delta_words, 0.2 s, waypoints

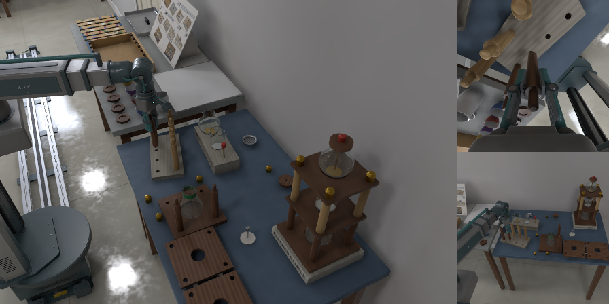R -289 865 1120, 0 100 0, -54 0 -84, 21. Camera 1011, 0 67 75, 100 1 0

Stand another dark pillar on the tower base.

R right 22 up 16 near 81 tipaway 0 close 7
